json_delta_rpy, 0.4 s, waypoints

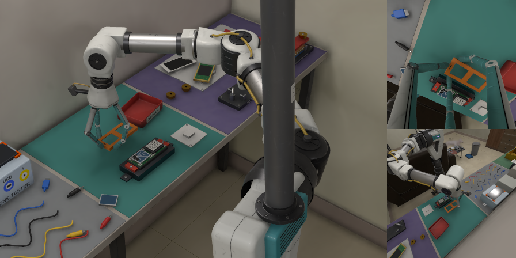R 656 -269 53, -1 5 -100, -10 -99 -5, 38, tips 0 -13 194, 30 10 199, -29 9 198. Camera -267 786 1248, 40 -66 -63, -85 -53 2

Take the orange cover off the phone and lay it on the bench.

{"arm": {"position": {"x": 16.0, "y": -0.2, "z": -40.4}, "rotation": {"roll": -0.6, "pitch": -0.5, "yaw": 0.0}, "grip": 0.13, "thumb": {"thumb_x": 0.0, "thumb_y": 2.4, "thumb_z": 0.0}, "index": {"index_x": -33.0, "index_y": -6.0, "index_z": -9.0}, "middle": {"middle_x": 32.0, "middle_y": -6.0, "middle_z": -9.0}}}
